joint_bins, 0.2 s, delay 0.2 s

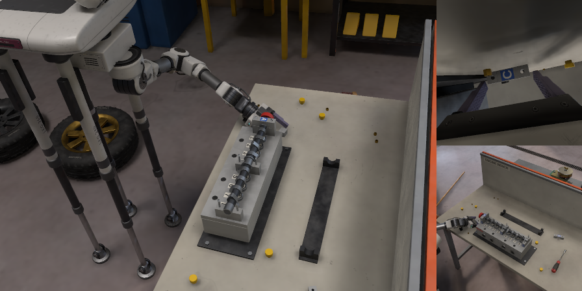R joints -92 71 105 125 149 33 -40, 764 109 848, 86 -22 -46, 25 97 0, 98. Torso joints 616. Base. Camera 1108 -1135 1997, -32 66 -68, 93 34 -11

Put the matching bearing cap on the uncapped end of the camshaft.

129 128 128 127 128 128 128 226 128 128 128 128
